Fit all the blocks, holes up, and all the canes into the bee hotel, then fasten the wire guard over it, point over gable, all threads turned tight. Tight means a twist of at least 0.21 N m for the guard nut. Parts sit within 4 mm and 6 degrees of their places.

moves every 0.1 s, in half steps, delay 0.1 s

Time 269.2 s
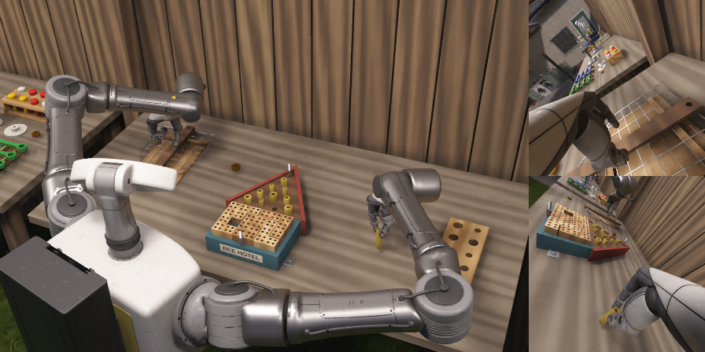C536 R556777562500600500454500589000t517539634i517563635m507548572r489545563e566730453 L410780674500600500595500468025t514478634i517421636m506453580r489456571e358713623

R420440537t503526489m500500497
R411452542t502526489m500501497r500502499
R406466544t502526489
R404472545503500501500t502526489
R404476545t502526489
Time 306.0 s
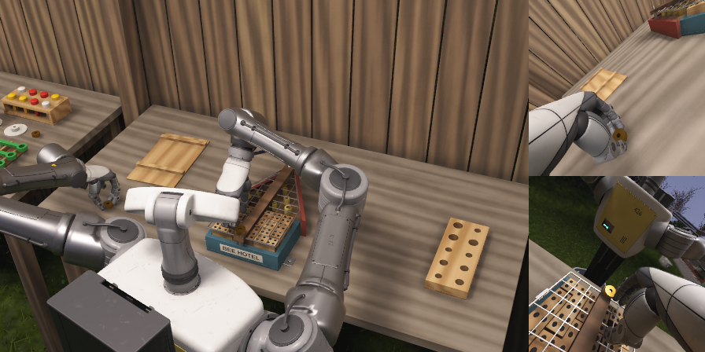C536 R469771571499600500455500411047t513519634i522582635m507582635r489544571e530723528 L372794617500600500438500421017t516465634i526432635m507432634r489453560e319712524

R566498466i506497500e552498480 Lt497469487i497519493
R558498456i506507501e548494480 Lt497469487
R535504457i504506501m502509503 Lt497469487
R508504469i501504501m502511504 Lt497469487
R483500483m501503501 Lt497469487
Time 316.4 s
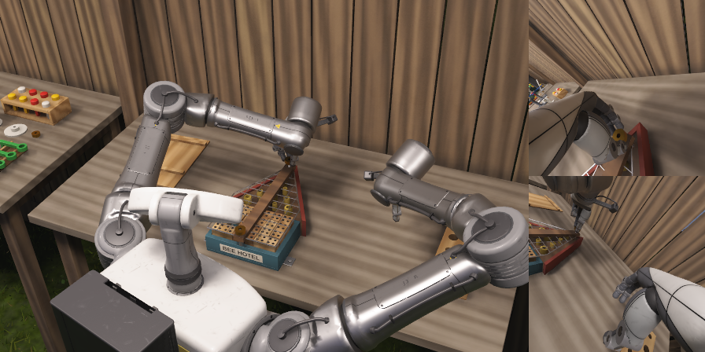C536 R563755556500600500511500599060t512513634i526589636m507589635r489543571e583688446 L503770629500600500546500411017t516466634i525432635m507432634r489453560e426707599

L499498498500516500500t494469487
L499498498500542500500t494469487
L499498498500562500500t494469487e449500507
L499498498500568500500t494469487
L499498498500568500500t494469487i498519493
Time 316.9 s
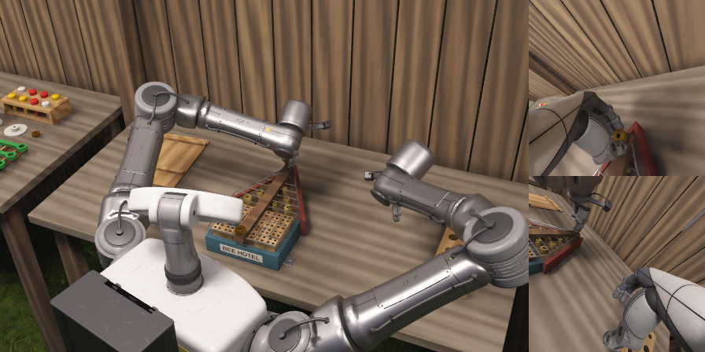C536 R563755556500600500511500599060t512513634i526589636m507589635r489543571e583688446 L503770629500600500516500401017t516466634i525432635m507432634r489453560e416707600

L499498498499568498500t494469487
L499498498499568498500t494469487
L499498498499566498500t494469487e444508500
L501496497499550498500t494469487
L501496497499524498500t494468487
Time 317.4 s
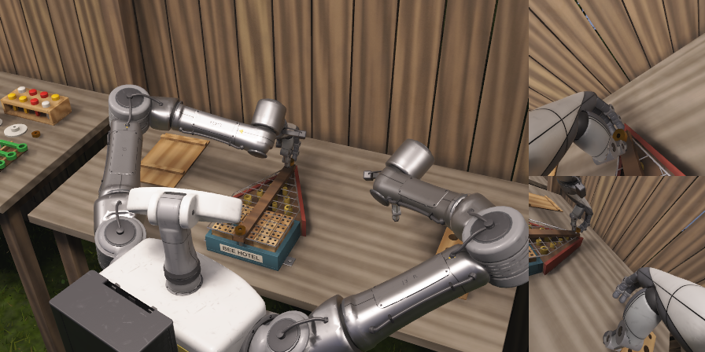C536 R563755556500600500511500599060t512513634i526589636m507589635r489543571e583688446 L502770629500600500462500407017t516466634i526433635m507432634r489453560e403709600

Lt494468487
L501496497500500500500t494468487
Lt494468487
Lt497470488i497517493m500512495
L501498497t496485495i498508497m500506498
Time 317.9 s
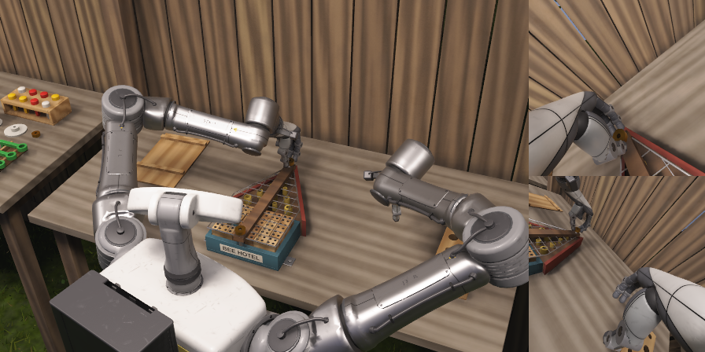C536 R563755556500600500511500599060t512513634i526589636m507589635r489543571e583688446 L502770629500600500452500412017t516466634i526433635m507433634r489453560e400710600

Lt500500499i499500500m499500500
Lt500501500i500499500m500499500
Li500499500
Li500499500m501499500
Lt500500499i500498500m500499500
Lt499504500i500494500m500495500r500501501
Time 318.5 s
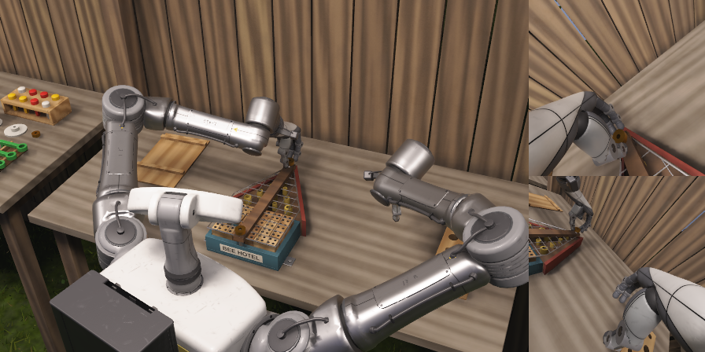C536 R563755556500600500511500599060t512513634i526589636m507589635r489543571e584688446 L503770629500600500452500412022t515469634i526431635m507430635r489453560e400710600

Lt499509500i500491501m500490500r500502505
Lt498511500i500489500m500487500r500503507
Li499492500m500491500r500503507
Lm500497500r500501506
hold
